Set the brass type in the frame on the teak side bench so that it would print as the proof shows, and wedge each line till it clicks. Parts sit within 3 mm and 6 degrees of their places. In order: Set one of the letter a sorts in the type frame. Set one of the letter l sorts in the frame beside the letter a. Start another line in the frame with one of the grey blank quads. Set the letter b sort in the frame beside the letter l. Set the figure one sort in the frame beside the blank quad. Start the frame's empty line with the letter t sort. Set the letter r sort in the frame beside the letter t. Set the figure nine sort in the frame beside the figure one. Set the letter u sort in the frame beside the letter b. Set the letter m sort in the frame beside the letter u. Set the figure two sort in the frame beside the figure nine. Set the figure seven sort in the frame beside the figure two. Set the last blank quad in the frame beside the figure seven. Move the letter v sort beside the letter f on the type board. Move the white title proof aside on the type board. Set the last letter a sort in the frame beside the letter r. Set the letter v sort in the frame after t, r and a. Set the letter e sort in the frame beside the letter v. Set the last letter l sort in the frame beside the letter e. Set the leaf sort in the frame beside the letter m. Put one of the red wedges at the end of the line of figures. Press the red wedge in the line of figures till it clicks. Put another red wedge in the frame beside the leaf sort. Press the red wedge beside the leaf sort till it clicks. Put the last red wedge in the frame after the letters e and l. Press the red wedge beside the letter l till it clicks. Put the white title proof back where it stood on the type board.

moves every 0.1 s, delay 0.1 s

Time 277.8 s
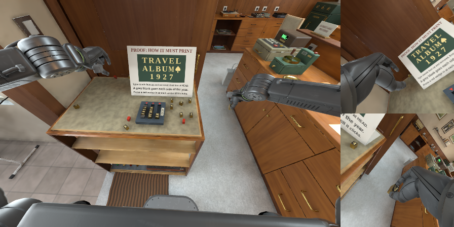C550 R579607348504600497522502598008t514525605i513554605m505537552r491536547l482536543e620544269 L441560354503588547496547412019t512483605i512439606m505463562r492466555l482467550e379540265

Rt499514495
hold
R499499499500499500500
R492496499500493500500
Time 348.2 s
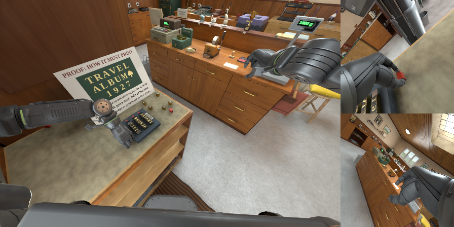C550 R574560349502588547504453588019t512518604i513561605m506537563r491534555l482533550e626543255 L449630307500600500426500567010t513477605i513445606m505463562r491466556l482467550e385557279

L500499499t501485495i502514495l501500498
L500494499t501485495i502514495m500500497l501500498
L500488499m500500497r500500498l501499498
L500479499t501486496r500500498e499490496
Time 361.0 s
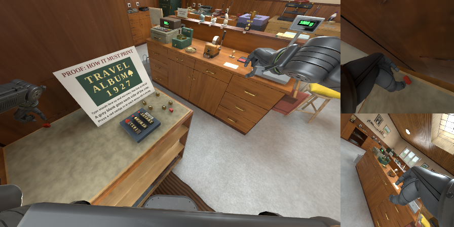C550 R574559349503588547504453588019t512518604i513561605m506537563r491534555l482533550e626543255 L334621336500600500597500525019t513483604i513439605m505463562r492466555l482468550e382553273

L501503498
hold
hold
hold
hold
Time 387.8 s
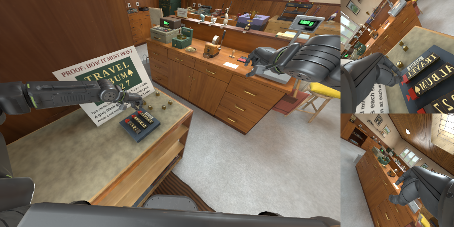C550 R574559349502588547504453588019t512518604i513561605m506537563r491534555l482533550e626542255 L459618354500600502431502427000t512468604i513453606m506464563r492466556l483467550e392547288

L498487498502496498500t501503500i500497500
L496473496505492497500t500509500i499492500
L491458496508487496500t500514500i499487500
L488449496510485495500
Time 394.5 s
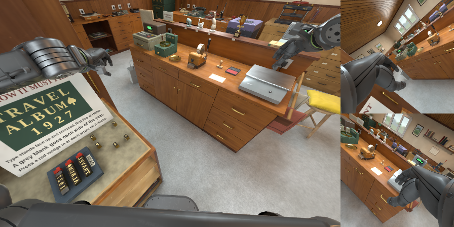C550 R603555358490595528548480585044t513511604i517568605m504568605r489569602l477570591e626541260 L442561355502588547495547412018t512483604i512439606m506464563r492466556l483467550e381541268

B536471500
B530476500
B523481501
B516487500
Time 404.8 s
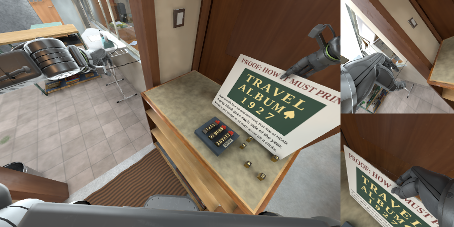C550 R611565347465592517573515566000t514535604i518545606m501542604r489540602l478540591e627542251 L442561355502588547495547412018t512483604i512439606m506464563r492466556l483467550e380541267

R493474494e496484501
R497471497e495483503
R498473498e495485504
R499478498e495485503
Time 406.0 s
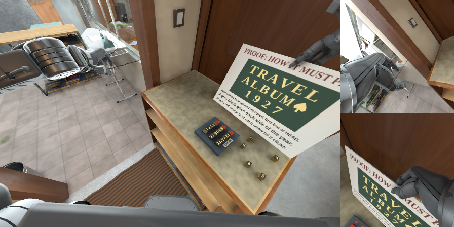C550 R609552345465592517573516567000t514535604i518545606m501542604r489539602l478540591e624535252 L442561355502588547495547412018t512483604i512439606m506464563r492466556l483467550e379541267

Rt503538473r501495497 B522517500
B530524500
B538531500
B544535500
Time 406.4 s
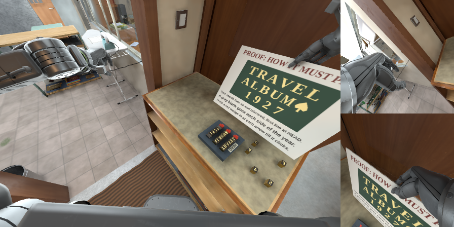C550 R609553345465592517573516567000t514535604i518545606m502542604r489539601l478540591e622535255 L441561355502588547495547412018t512483604i512439606m506464563r492466556l483467550e377542270

B548539500
B551541500
B553543500
B553542500
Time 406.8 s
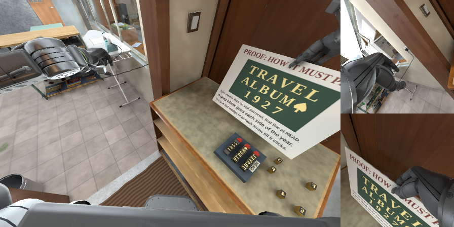C550 R609553345465592517573516567000t514535604i518545606m502542604r489539601l478540591e622535255 L442561355502588547495547412018t512483604i512439606m506464563r492466556l483467550e377541270

B551541500
Rt502538473i497472484r502495498 B548538501
B543533500
B536528500
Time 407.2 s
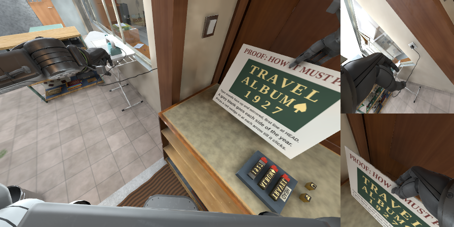C550 R609552345465592517573515567000t513535604i518545606m501542604r489539602l478540591e624535253 L442561355503588547495547412018t512483604i512439606m506464563r492466556l483467550e379541268

B527522500
B519515500
B510508500
hold
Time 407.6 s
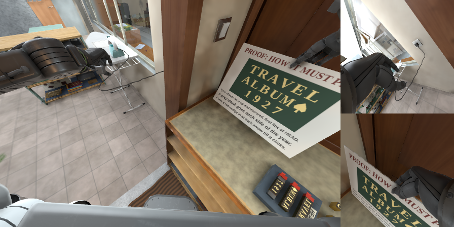C550 R609552344465592517573515567000t513535604i518545606m501542604r489539602l478540591e626535250 L442561354503588547495547412018t512483604i512439606m506464563r492466556l483467550e380541265

hold
hold
hold
hold
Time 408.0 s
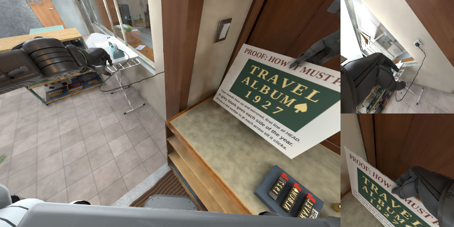C550 R609552345465592517573516567000t513535604i518545606m501542604r489539602l478540591e624535252 L442561355502588547495547412018t512483604i512439606m506464563r492466556l483467550e379541267

Rt502538473i498472482m503490494r501494497
hold
hold
hold
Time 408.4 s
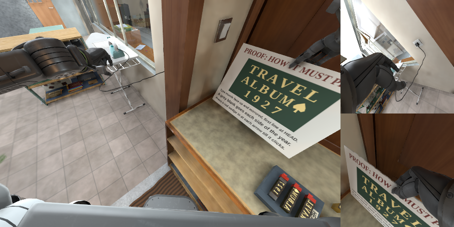C550 R609552345465592517573516567000t513535604i517545606m502542604r488539602l478540591e625535251 L442561355502588547495547412018t512483604i512439606m506464563r492466556l483467550e380541266

Rt502538473i498472483m502491495r502495497
hold
hold
Rm503490494
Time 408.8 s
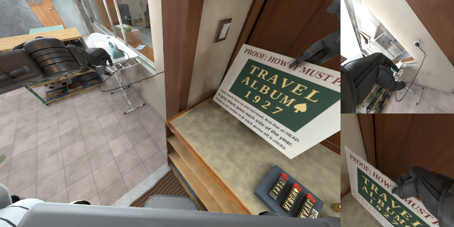C550 R609552345465592517573516567000t513535604i517545606m501542604r488539602l478540591e625535252 L442561355502588547495547412018t512483604i512439606m506464563r492466556l483467550e380541267

R497498496
R488498489e501497494
R479498482t501538473m502491495r502494497e501494489
R472498478500499500500e501491486
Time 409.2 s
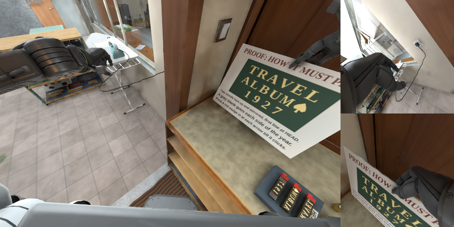C550 R607553343465592517573515567000t513535604i517545606m502542604r488539602l478540591e625534250 L442561355502588547495547412018t512483604i512439606m506464563r492466556l483467550e379541267

R473498478e500491488
R480499485m501492496e500494492
Re499496497
R496499496
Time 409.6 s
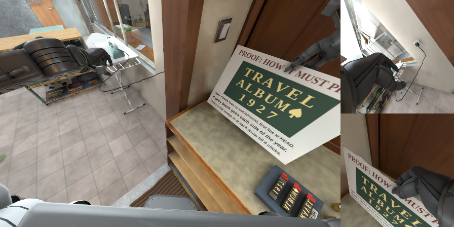C550 R600552338465592517573515567000t513535604i517545606m504543605r488539602l478540591e625532247 L442561355502588547495547412018t512483604i512439606m506464563r492466556l483467550e380541267

Rm500493497
hold
hold
hold
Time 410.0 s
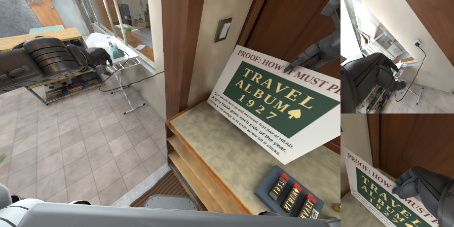C550 R599552337465592517572515567000t512535604i518545606m504543605r488539602l478540591e625532246 L442561355502588547495547412018t512483604i512439606m506464563r492466556l483467550e380541267

Rm500492496r503493496
hold
hold
R505504503500497500500m502491495r503492495
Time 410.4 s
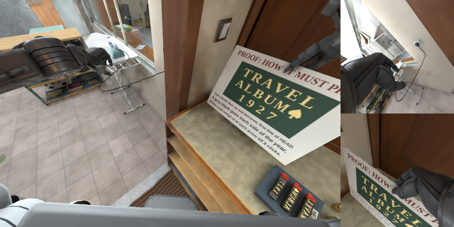C550 R599552337465592517572515567000t512535604i518545606m502543605r489540602l478540591e625532246 L442561355502588547495547412018t512483604i512439606m506464563r492466556l483467550e380541267

R511511507500495500500
R516517511500493500500
R517520512501493500500t501538474m499495498r501493495
R512523508m498496498
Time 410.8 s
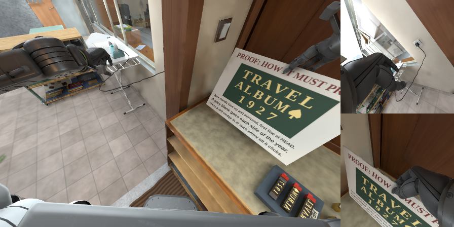C550 R603556340464592514569516571000t513535604i518545606m506543605r491539602l478540591e626534247 L442561355502588547495547412018t512483604i512439606m506464563r492466556l483467550e380541267

R507524504500497500500
R504521502m500493497r500494496
R505518502m500492496
R510514507
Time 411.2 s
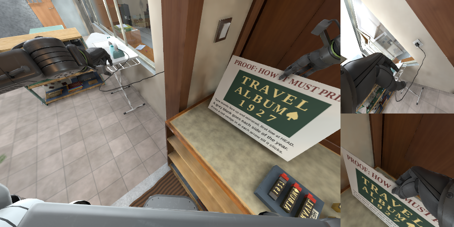C550 R605564342463592513566516574000t513535604i518545606m504543605r490540601l478540591e627538247 L442561355502588547495547412018t512483604i512439606m506464563r492466556l483467550e379541267

R516513512500500501500
R521512516
R523512517m501491495
R521513515
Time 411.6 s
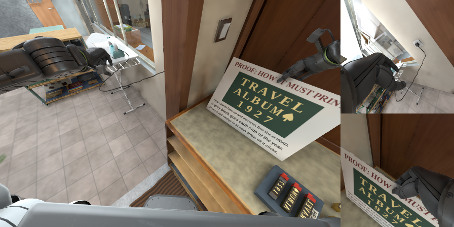C550 R611568346462592513566517574000t512535604i518545606m503543605r490541601l477540591e626538250 L442561355502588547495547412018t512483604i512439606m506464563r492466556l483467550e380541267

R519513513
R514511509499500500500t502537474m503490494e498504510
R509508505e499506508
R505505502
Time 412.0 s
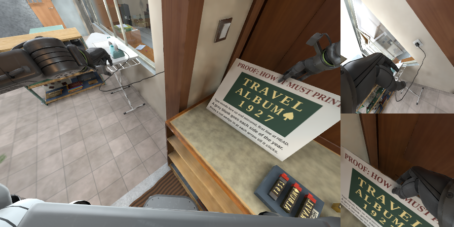C550 R617572351462591513565517574000t513535604i518545606m501542605r490540601l477540591e626539253 L442561355502588547495547412018t512483604i512439606m506464563r492466556l483467550e380541267

hold
hold
Ri498471482m503489493r501494497
hold
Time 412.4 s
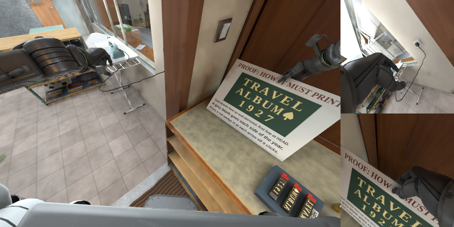C550 R617572352462591512565517574000t513535603i518545606m501542605r490540601l477541591e626539253 L442561355502588547495547412018t512483604i512439606m506464563r492466556l483467550e380541267

hold
R499502497t499521490i499484493m500495497r501497498
Rt499500500i501500500m498500500r501500500
Rt500499500i500501500m499501500r500501500l500501500
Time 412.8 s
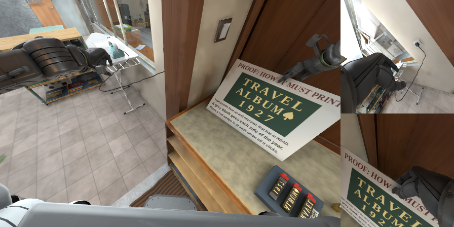C550 R618573352462592512565517574000t513535604i518546606m503543605r489541601l477541591e626539253 L442561355502588547495547412018t512483604i512439606m506464563r492466556l483467550e380541267

Rt499498500i500501500m499501500r500502500l499502500
Rt499498499i499501499m500502499r500502500l500502500
Rt499498499i500502499m500502499r500503500l500503500
Rt499491500i500507499m499510499r500508500l499512500
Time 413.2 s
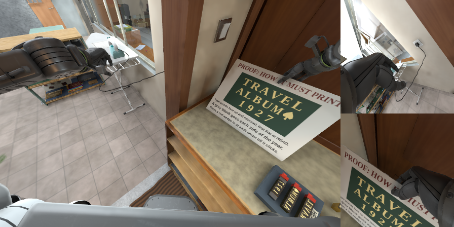C550 R617573351462592512565517574002t513533604i518549606m502545605r489543602l477543591e626540253 L442561355502588547495547412018t512483604i512439606m506464563r492466556l483467550e380541267

Rt500487501i500513499m501514500r500512500l499516501
Rt500483501i500516499m501515501r500515500l500521501
Rt500488501i500511500m502511501l500514500
Ri500504500r500511500
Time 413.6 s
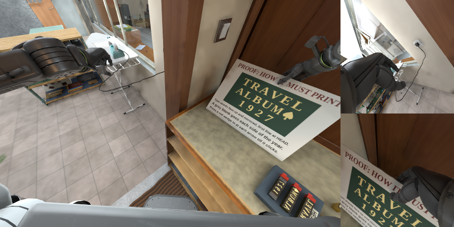C550 R617573351462592512565517574031t513518604i518563605m502560605r489557602l477562592e626540253 L442561355502588547495547412018t512483604i512439606m506464563r492466556l483467550e380541267

R500499499
Rl500501500
Rm500501500
R502494501
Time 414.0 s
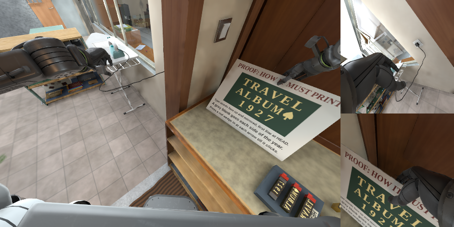C550 R617573351462592512565517574038t512514605i518565605m503564605r489565602l477566592e626540253 L442561355502588547495547412018t512483604i512439606m506464563r492466556l483467550e380541267

R506486504
R512473508
R518461512
R516452511t500497500i500504500m500503500r500503500l500504500
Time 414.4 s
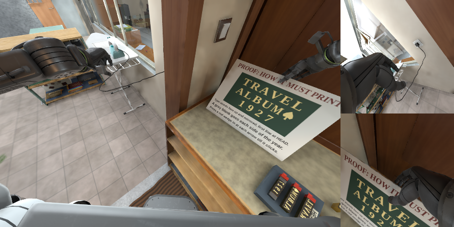C550 R620568353462592512565518574039t512514605i518565605m503565605r489565602l477567592e624537256 L442561355502588547495547412018t512483604i512439606m506464563r492466556l483467550e380541267

R508448504
R499449497i500503500e490480507
R494453492e491479502
R492460490
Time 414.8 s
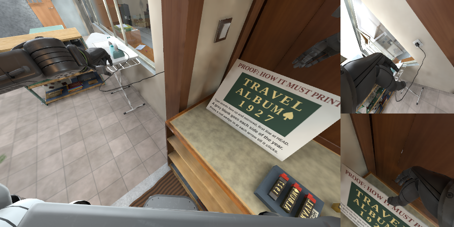C550 R623552355462592512565518574044t512511605i518568605m503568605r489568602l477570592e621531259 L442561355502588547495547412018t512483604i512439606m506464563r492466556l483467550e380541266

R493469491
R494480493
R497489495
hold
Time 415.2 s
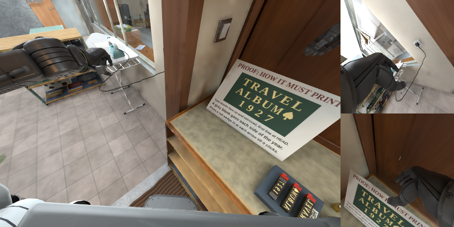C550 R621543353462592512565517574045t512511605i518568605m503568605r489568602l477570592e620527259 L442561355502588547495547412018t512483604i512439606m506464563r492466556l483467550e380541267

hold
hold
hold
hold
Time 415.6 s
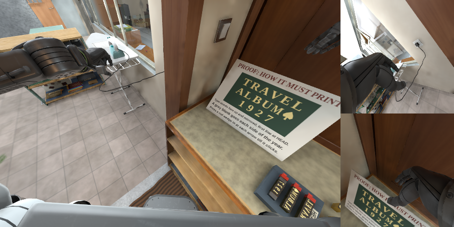C550 R620542352462592512565517574045t512511605i518568605m503568605r489568602l477570592e620527259 L442561355502588547495547412018t512483604i512439606m506464563r492466556l483467550e380541267

hold
hold
hold
hold
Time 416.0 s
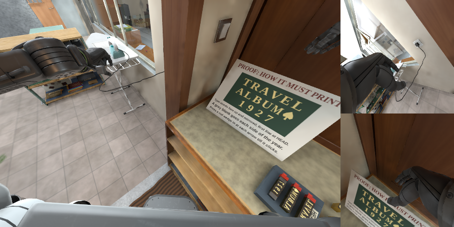C550 R620542352462592512565517574045t512511605i518568605m503568605r489568602l477570592e620527259 L442561355502588547495547412018t512483604i512439606m506464563r492466556l483467550e380541267

hold
hold
hold
hold
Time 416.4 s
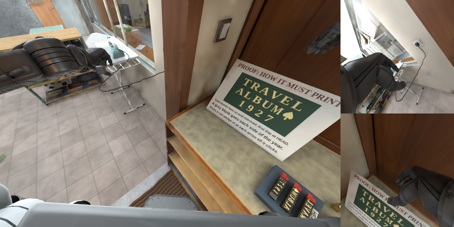C550 R620542352462592512565517574045t512511605i518568605m503568605r489568602l477570592e620527259 L442561355502588547495547412018t512483604i512439606m506464563r492466556l483467550e380541267

done
